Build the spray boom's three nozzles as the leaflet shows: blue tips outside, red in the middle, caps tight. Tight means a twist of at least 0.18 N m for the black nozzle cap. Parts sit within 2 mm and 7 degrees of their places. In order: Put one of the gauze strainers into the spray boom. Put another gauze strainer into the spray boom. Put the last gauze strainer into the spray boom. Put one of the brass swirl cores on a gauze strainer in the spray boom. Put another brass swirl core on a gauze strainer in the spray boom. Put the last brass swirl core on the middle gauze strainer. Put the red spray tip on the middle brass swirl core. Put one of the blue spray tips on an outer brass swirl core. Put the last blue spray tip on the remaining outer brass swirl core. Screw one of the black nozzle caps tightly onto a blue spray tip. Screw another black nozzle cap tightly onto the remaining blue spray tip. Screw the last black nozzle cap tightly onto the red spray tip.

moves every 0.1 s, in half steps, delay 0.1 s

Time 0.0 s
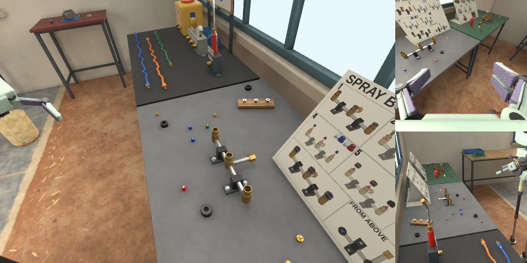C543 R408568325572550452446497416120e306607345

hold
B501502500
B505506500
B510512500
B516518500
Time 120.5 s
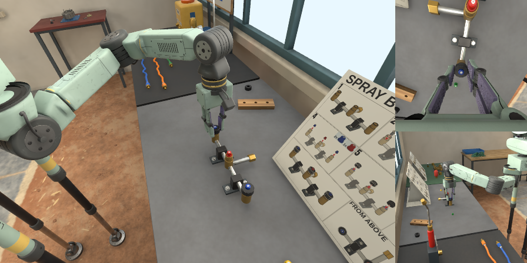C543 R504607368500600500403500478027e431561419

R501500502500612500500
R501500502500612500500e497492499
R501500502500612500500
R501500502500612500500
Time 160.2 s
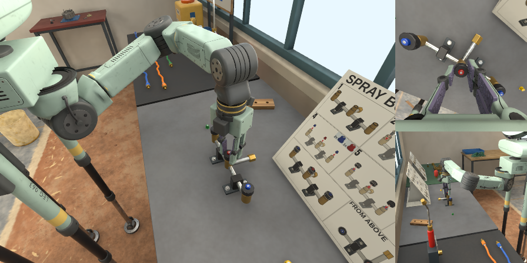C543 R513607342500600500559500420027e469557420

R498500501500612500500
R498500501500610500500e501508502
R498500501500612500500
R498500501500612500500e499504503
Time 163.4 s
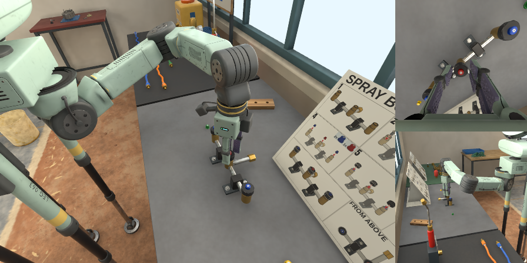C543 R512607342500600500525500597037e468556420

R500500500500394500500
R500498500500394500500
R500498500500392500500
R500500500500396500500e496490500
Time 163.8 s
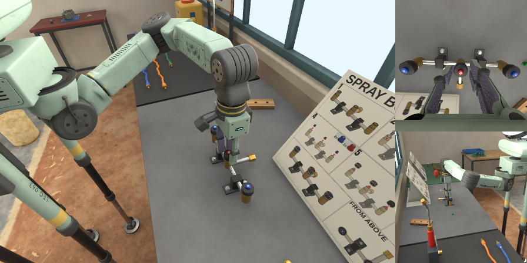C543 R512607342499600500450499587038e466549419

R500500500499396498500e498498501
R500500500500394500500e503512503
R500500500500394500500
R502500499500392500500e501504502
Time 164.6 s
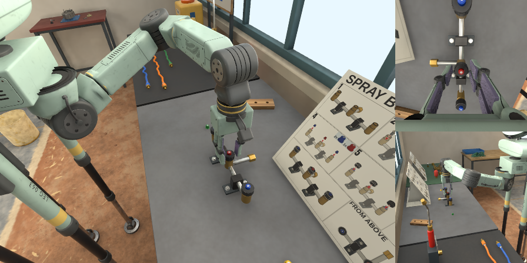C543 R512607342500600500411500453037e466549420

R500502500500476500500
hold
hold
R500500500500508500463
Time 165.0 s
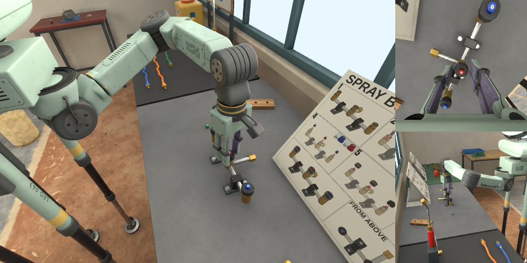C543 R512607342500600500422500437038e466551420

R500500500500520500500
R500500500500552500500
R500500500500586500500
R500500500500604500500
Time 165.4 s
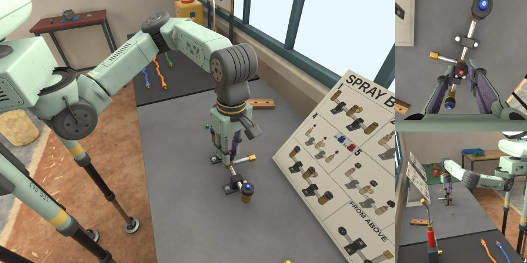C543 R512607342500600500408500461028e467554420

R500500500500604500500
R500500500500602500500
R500500500500604500500
R498500501500604500500e500500500
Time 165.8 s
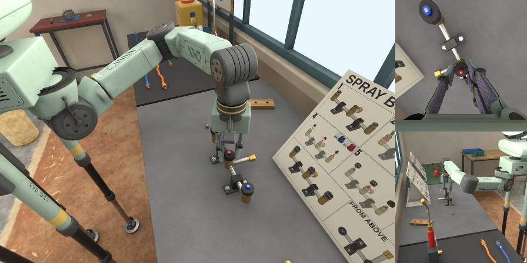C543 R512607342500600500406500535027e470561420

R498500501500604500500
R498500501500604500500e502504499
R498500501500602500500e497490499
R498500501500580500500
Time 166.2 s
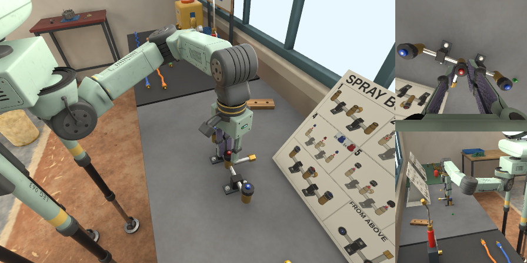C543 R512607342500600500456500590027e469560420

R499500503500554500500
R499500503500530500500
hold
hold
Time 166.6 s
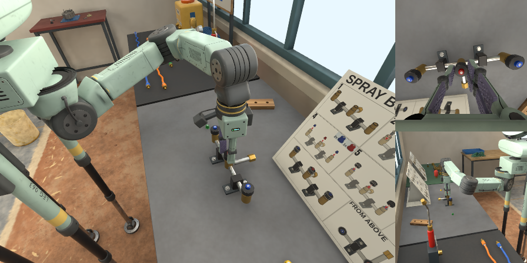C543 R512607342500600500488500599027e470561420

R500500500500500500500
hold
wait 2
R500500500500500500515
hold
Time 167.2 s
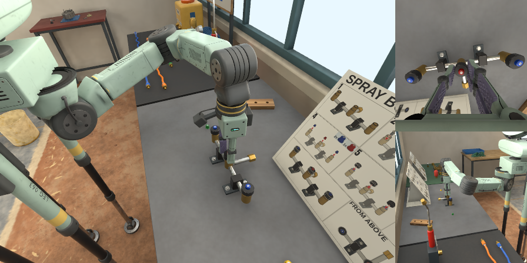C543 R512607342500600499489501599027e470561420

hold
hold
hold
hold
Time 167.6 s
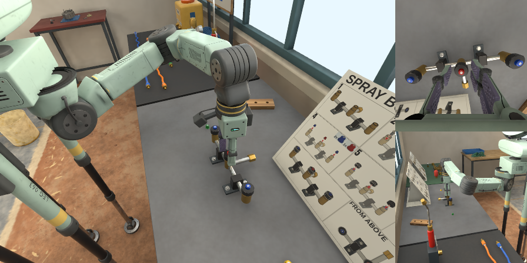C543 R512607342500600500489500599042e470561420

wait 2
R499482503502500499518
R497464503
R490442502
R478430505
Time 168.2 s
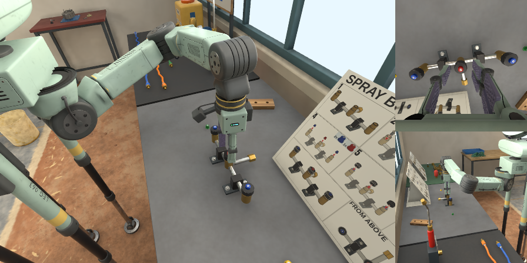C543 R511600342501600500489500599056e469557420

R460430509
R445442509
R441454510
R448466510
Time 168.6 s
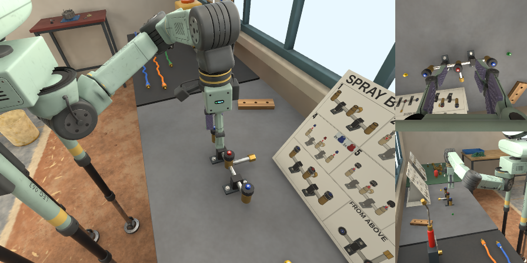C543 R501587344501600500489500599060e464551422

R459476507
R473482503
R486492502
hold
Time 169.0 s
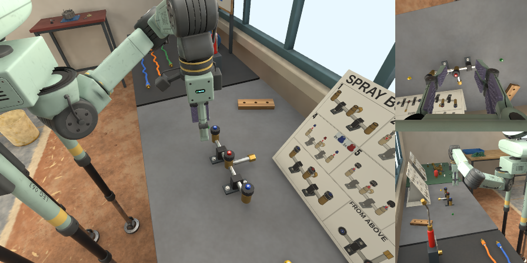C543 R495583345501600500489500599060e461549424

hold
hold
hold
hold
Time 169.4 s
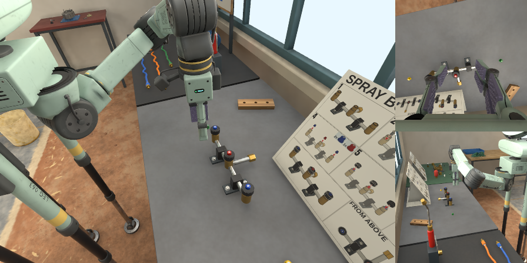C543 R495583345500600500489500599060e461549424

hold
hold
hold
hold
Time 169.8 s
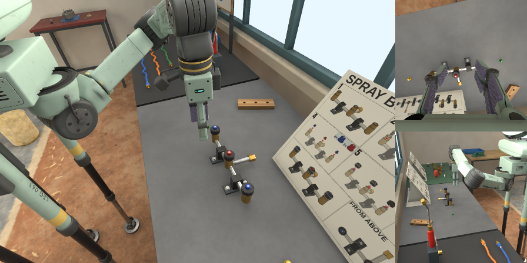C543 R495583345500600500489500599060e461549424

hold
hold
hold
hold
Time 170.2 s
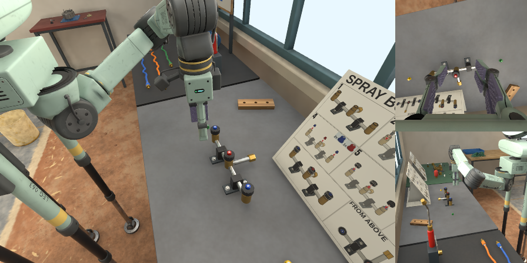C543 R495583345500600500489500599060e461549424

done
